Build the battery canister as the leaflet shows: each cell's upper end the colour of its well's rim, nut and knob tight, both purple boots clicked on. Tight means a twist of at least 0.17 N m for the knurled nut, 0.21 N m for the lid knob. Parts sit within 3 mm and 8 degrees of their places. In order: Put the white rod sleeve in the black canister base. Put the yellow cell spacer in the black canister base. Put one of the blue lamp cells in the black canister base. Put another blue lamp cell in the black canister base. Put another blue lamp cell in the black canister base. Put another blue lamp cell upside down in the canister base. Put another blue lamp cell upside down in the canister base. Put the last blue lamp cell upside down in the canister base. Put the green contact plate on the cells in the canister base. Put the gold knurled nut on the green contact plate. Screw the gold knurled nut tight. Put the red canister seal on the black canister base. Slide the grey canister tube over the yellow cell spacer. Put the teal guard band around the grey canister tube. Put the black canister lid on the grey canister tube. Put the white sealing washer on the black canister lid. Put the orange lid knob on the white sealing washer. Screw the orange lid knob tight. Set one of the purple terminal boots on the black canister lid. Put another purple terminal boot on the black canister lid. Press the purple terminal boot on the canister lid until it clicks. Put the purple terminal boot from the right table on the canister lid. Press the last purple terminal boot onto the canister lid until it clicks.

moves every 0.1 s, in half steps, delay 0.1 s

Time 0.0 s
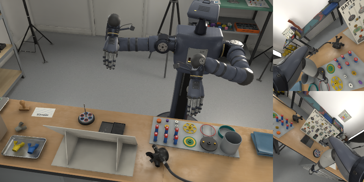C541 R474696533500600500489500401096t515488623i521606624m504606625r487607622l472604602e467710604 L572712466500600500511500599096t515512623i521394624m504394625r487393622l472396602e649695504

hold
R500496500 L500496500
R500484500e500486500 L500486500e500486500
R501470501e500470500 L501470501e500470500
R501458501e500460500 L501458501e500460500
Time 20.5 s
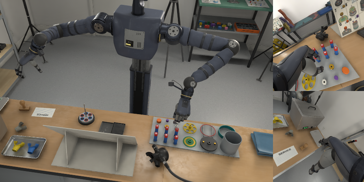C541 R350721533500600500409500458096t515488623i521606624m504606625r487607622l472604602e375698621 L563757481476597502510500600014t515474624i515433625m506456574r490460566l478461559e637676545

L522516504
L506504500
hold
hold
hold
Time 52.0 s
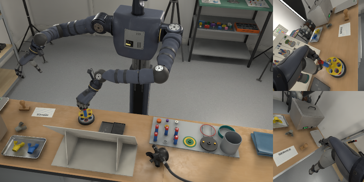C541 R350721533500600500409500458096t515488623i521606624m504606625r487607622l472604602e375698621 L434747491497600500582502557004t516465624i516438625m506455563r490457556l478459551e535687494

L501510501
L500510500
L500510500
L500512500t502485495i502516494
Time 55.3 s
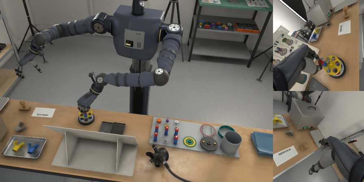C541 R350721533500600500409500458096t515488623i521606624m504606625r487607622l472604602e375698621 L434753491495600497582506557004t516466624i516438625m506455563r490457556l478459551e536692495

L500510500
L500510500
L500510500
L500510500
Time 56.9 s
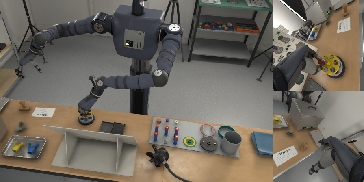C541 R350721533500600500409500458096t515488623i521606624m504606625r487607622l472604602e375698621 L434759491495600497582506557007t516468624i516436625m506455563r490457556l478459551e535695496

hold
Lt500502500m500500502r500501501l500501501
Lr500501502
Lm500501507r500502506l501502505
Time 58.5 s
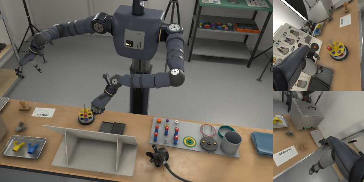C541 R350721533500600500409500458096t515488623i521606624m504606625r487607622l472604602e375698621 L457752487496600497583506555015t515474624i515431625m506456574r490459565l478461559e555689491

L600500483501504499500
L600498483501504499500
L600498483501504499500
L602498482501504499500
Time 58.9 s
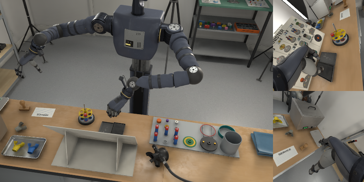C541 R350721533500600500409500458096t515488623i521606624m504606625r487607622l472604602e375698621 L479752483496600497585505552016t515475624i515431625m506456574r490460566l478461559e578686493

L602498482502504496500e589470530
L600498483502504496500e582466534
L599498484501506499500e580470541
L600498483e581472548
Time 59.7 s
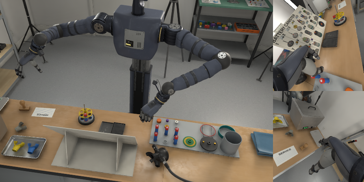C541 R350721533500600500409500458096t515488623i521606624m504606625r487607622l472604602e375698621 L524751475498600499588503547016t515475624i515431625m506456574r490460566l478461559e615675511

L600498483500504497500
L600498483501504499500
L600498483501504499500
L600500483500506497500
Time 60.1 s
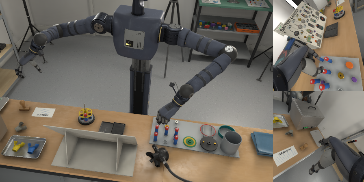C541 R350721533500600500409500458096t515488623i521606624m504606625r487607622l472604602e375698621 L547750471499600499590502545016t515475624i515431625m506456574r490460566l478461559e627674524

L586500485
L564498488501504499500
L539498492
L516500497
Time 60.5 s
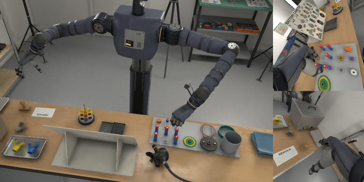C541 R350721533500600500409500458096t515488623i521606624m504606625r487607622l472604602e375698621 L564750468499600499591501542016t515475624i515431625m506456574r490460566l478461559e632674533

hold
hold
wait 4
L499500501
hold
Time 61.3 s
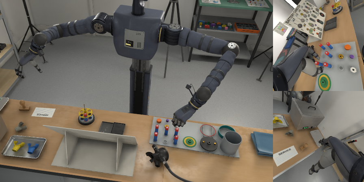C541 R350721533500600500409500458096t515488623i521606624m504606625r487607622l472604602e375698621 L565750468500600500591500542016t515475624i515431625m506456574r490460566l478461559e633674534

hold
L500500500
hold
L500504500
L500522500
L500540500
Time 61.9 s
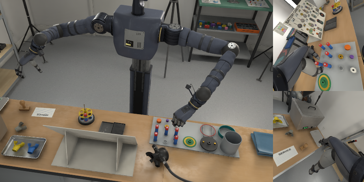C541 R350721533500600500409500458096t515488623i521606624m504606625r487607622l472604602e375698621 L565750468500600499591500542016t515475624i515431625m506456574r490460566l478461559e633674534

L500544500e491502481
L500540500501498499500t501496500i500503500
L500524500i500504500
L501512501t500495500i500504500
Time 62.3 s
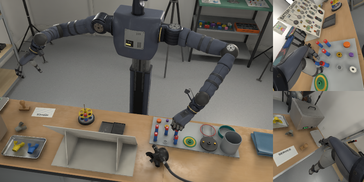C541 R350721533500600500409500458096t515488623i521606624m504606625r487607622l472604602e375698621 L564759468500600500591500542015t515474624i515432625m506456574r490460566l478461559e631675530

Lt500496500i500504500
Lt500497500i500504500
Lt500497500i500504500
L500500500t500496500i501505500
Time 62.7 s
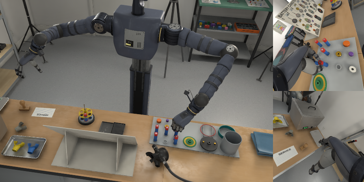C541 R350721533500600500409500458096t515488623i521606624m504606625r487607622l472604602e375698621 L565761468500600500591500542007t515469624i515437625m506456574r490460566l478461559e631675530

Lt500497499i500503499
Lt500491497i501509497m500500497r500499498l501500498
Lt501485495i502514495r500500497
Lt502484494i503515494m500500497l501499497
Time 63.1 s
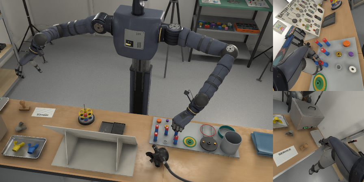C541 R350721533500600500409500458096t515488623i521606624m504606625r487607622l472604602e375698621 L565761468500600500591500542005t515468624i515439625m506456573r490460565l479461558e631675530

L500496500t502484495i503516495m500500497r500500497
L500472500m500500497r500500497l501500498
L496446501m500500497l500500498
L483424505i502516494m500500497r500500497l500500498
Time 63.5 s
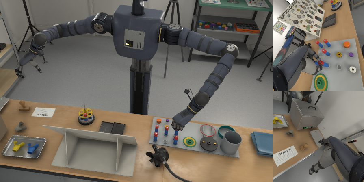C541 R350721533500600500409500458096t515488623i521606624m504606625r487607622l472604602e375698621 L564757468500600500591500542004t515467624i516439625m507456569r491460561l479460556e631675531

L463418509
L435438515m500500497r499500497l500499498
L411464521
L400476523m500500497r500499498l500499498e471488453
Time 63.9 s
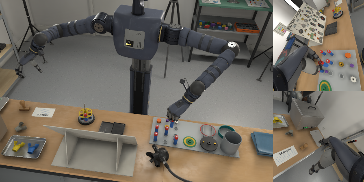C541 R350721533500600500409500458096t515488623i521606624m504606625r487607622l472604602e375698621 L554742471500600500591500542004t515467624i516440625m507456566r490460558l479460553e632672532

L397482523e465484446
L398486524e457484440
L400484523m500499498r499499499l500499499e450488438
L400484523e444486437
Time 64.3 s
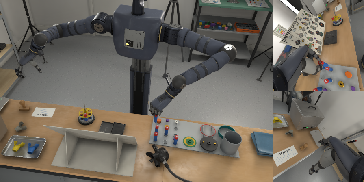C541 R350721533500600500409500458096t515488623i521606624m504606625r487607622l472604602e375698621 L531738476501600500591499542004t515467624i516440625m507456564r491459557l478459552e624670520

L398484524
L398484524r500498499
L400484523500500503500
L401484524e415492447
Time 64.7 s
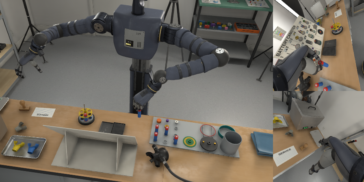C541 R350721533500600500409500458096t515488623i521606624m504606625r487607622l472604602e375697621 L508735481501600500591499542005t515467624i516440625m507455562r490457556l478458551e609667506

L401484524e411488451
L400484523
L398482524
L398484524
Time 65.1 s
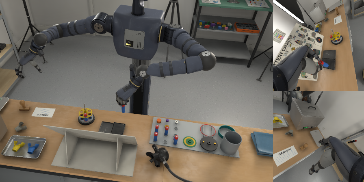C541 R350721533500600500409500458096t515488623i521606624m504606625r487607622l472604602e375698621 L486731486500600500591500542005t515467624i516440625m507455562r490457556l478458551e590666495

L400484523e396492477
L401484524e397488484
L401482524t503484494e398492492
L400484523e397496499
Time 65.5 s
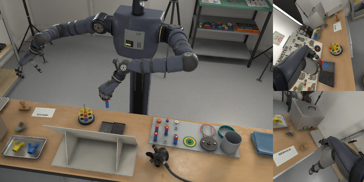C541 R350721533500600500409500458096t515488623i521606624m504606625r487607622l472604602e375698621 L463728492500600500591500542005t515467624i516440625m507455562r490457556l478458551e567664490

L400484523e402498504
L401482524e403496512
L402488523e406500517
L407510522
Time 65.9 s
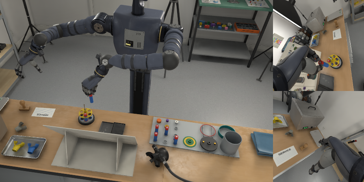C541 R350721533500600500409500458096t515488623i521606624m504606625r487607622l472604602e375698621 L441724497500600500591500542005t516467624i516440625m507455562r490457556l478458551e544663491

L418536520e422554521
Re500504497 L451568511499502501500e455598516
L481588503e488616511
L499580499e502600511
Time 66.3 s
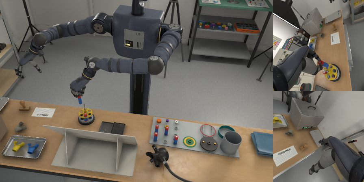C541 R350721533500600500409500458096t515488623i521606624m504606625r487607622l472604602e375698621 L425735501500600500591500541005t516467624i516440625m507455562r490457556l478458551e528675496

L504558499e505574512
L503530500
hold
hold
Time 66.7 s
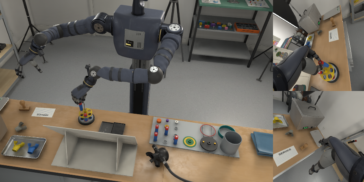C541 R350721533500600500409500458096t515488623i521606624m504606625r487607622l472604602e375698621 L426745501500600500591500541005t516467624i516440625m507455562r490457556l478458551e528691498

hold
hold
hold
hold
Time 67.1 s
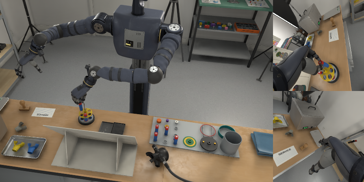C541 R350721533500600500409500458096t515488623i521606624m504606625r487607622l472604602e375698621 L426745501499600500591501541005t516467624i516440625m507455562r490457556l478458551e528691498

L500502500
L501506499
L502508496500500503500
L503508495
L503510497500500503500
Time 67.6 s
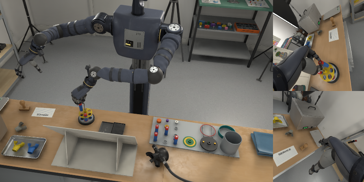C541 R350721533500600500409500458096t515488623i521606624m504606625r487607622l472604602e375698621 L426747500499600500591501541005t516467624i516440625m507455562r490457556l478458551e528692498

L500510500
L500510500t501484495
L500510500
L501510501
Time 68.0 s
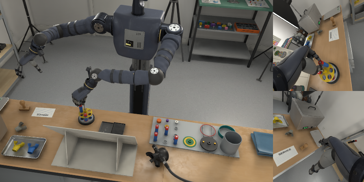C541 R350721533500600500409500458096t515488623i521606624m504606625r487607622l472604602e375698621 L426749500497600500591502541005t516467624i516440625m507455562r490457556l478458551e529693498

L501510501
L500510500
L500510500e501514504
L501508501e503520506
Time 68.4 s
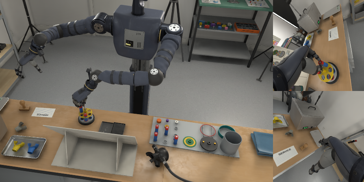C541 R350721533500600500409500458096t515488623i521606624m504606625r487607622l472604602e375698621 L426751500498600500591502541005t516467624i516440625m507455562r490457556l478458551e529695498

L501508499e503522506
L501510499e503518506
L501510501
L501508501
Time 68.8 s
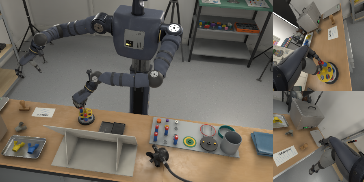C541 R350721533500600500409500458096t515488623i521606624m504606625r487607622l472604602e375698621 L426754500498600500591502541005t516467624i516440625m507455562r490457556l478458551e530699500

L500510500
L500510500
L500510500
L500510500
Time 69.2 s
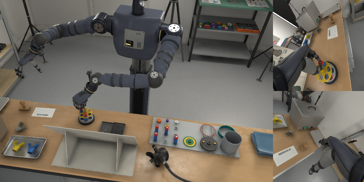C541 R350721533500600500409500458096t515488623i521606624m504606625r487607622l472604602e375698621 L426756500498600500591502541005t516467624i516440625m507455562r490457556l478458551e530700500

L501510501
L501510501
L500510500
L500506500
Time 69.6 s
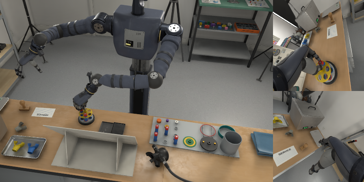C541 R350721533500600500409500458096t515488623i521606624m504606625r487607622l472604602e375698621 L426758500498600500591502541005t516467624i516440625m507455562r490457556l478458551e529702501

hold
hold
L500500500t501488497i502512496
Lt500496499i500504499
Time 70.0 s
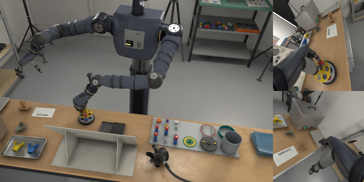C541 R350721533500600500409500458096t515488623i521606624m504606625r487607622l472604602e375698621 L426759500497600500591502541005t516467624i516440625m507455562r490457556l478458551e529702501

Lt500501500i500499500
Lt500502500i500498500
Lt500502500i500498500
hold
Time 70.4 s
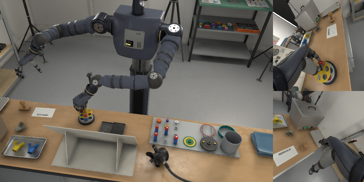C541 R350721533500600500409500458096t515488623i521606624m504606625r487607622l472604602e375698621 L426759500498600500591502541008t516470624i516438625m507455562r490457556l478458551e529702501

hold
Li500499500m500500501r500501501l500500501
Lm500501505r500502504l501502503
Lt500501500m500501504l501503504
Li499499500m500501507r500502506l500501503
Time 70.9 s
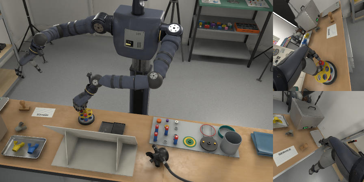C541 R350721533500600500409500458096t515488623i521606624m504606625r487607622l472604602e375698621 L426759500497600500591502541009t516470624i516436626m507455564r490458557l478458552e529702501

Lm500500503r500500504l500501502
Lr500500503l500500502
L503496500m499500502r500500502
L503474500r500500502l500500502
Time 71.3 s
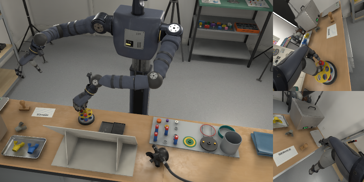C541 R350721533500600500409500458096t515488623i521606624m504606625r487607622l472604602e375698621 L426759500497600500591502541010t515471624i515435626m507456569r490459563l478461556e529702501

L501446499r500500502
L506422497500498500500m500500502r500500502l501500502
L517410495500496500500t500504500i500497500m500500502e517450477
L546428486501492501500m500500502
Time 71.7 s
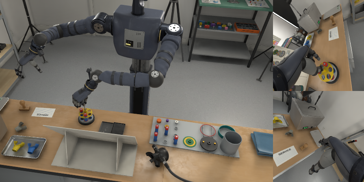C541 R350721533500600500409500458096t515488623i521606624m504606625r487607622l472604602e375698621 L426748500497600499591503542010t515471624i515435626m506457571r490459565l478461558e530697499

L576454475501486501500m500500502l500500501
L595482468503482503500m500500502
L600502467504482502500
L600514467504482502500e595508493
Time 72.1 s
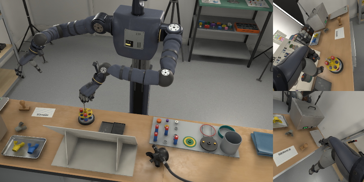C541 R350721533500600500409500458096t515488623i521606624m504606625r487607622l472604602e375698621 L441737495495600500586504550015t515475624i515432626m506457574r490459566l479461559e545692493

L598512466504482502500e596502497
L600512467504482502500e598504504
L600512467504482502500e596504511
L600510467503482500500e593500516
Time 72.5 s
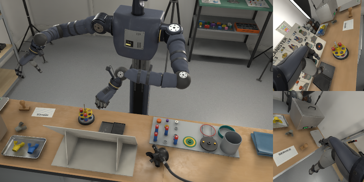C541 R350721533500600500409500458096t515488623i521606624m504606625r487607622l472604602e375698621 L463740487493600502578504562016t515475624i515432626m506457574r490459566l479461559e566694493

L598510469503482500500e592498522
L598512469503482503500e590498529
L598512469503482503500e589494533
L598510469504482502500
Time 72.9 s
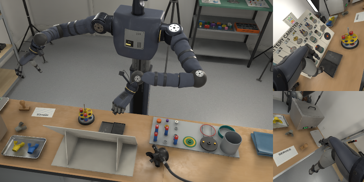C541 R350721533500600500409500458096t515488623i521606624m504606625r487607622l472604602e375698621 L485742480491600503569504573016t515475624i515432626m506457574r490459566l479461559e588694497

L598510469504482502500
L599510470501482501500
L599512470501482501500
L599510470504482502500
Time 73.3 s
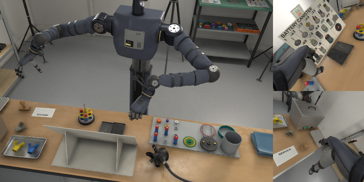C541 R350721533500600500409500458096t515488623i521606624m504606625r487607622l472604602e375698621 L507744473489599503558504582016t515475624i515432626m506457574r490459566l479461559e606692507

L599510470504484502500e561476550
L600510467503484503500e555472550
L600510467503482503500e547478549
L599512470501482501500e543476548
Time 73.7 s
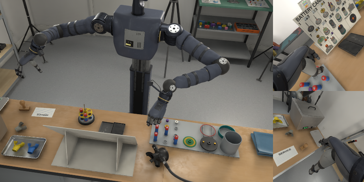C541 R350721533500600500409500458096t515488623i521606624m504606625r487607622l472604602e375698621 L529747466486599504546502589016t515475624i515432626m506457574r490459566l479461559e620687518

L599512470501482501500
L598510471504482502500
L594510473504482502500
L575508476501486501500
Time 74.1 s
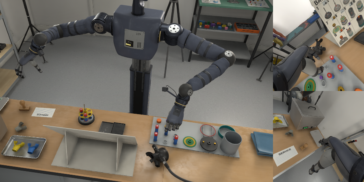C541 R350721533500600500409500458096t515488623i521606624m504606625r487607622l472604602e375698621 L551749459484599504533501594016t515475624i515432626m506457574r490459566l479461559e629682528

L552506483500492500500
L526502493500496500500
hold
L500500500
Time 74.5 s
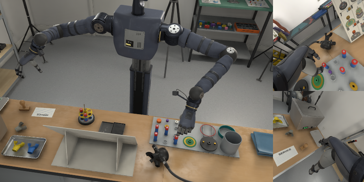C541 R350721533500600500409500458096t515488623i521606624m504606625r487607622l472604602e375698621 L563750455483598504526501596016t515475624i515432626m506457574r490459566l479461559e632681533

hold
hold
L497522500
L496542498
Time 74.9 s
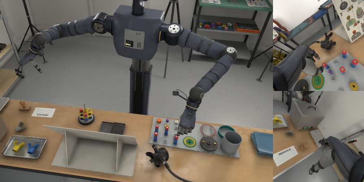C541 R350721533500600500409500458096t515488623i521606624m504606625r487607622l472604602e375698621 L563751455483598504526501596016t515475624i515432626m506457574r490459566l479461559e632681533

L496546498501500499500
L496538498t500496500i500505500
L499526499i500506500
L500512500t499496500i500506500
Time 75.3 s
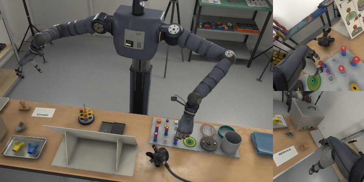C541 R350721533500600500409500458096t515488623i521606624m504606625r487607622l472604602e375698621 L562760455484599505526500596013t515473624i515434626m506457574r490459566l479461559e630684530

Lt500496500i501506500
Li501506500
Lt500497500i501506500
Lt500497499i500505498
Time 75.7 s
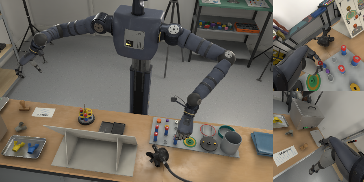C541 R350721533500600500409500458096t515488623i521606624m504606625r487607622l472604602e375698621 L562761455484599505526500596007t515470624i516440626m506457574r490459566l479461559e629684530

Lt501490497i501511496m500500497r500500498l500500498
Lt502483494i503516493r500500497
Lm500500497l501500497
Lt502482495i503517494m500500497r500500497
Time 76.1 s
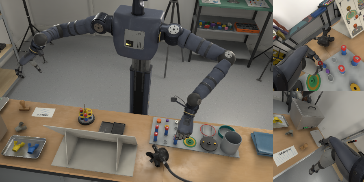C541 R350721533500600500409500458096t515488623i521606624m504606625r487607622l472604602e375698621 L562761455484599505526500596005t515469624i516441625m506456572r490459564l478461558e629684530

L500494500m500500497r500500497l501499498
L500470500m500500497l501499498
L496444501t501484495m500500497r500500497l500500498
L480422507m500500497l500500498
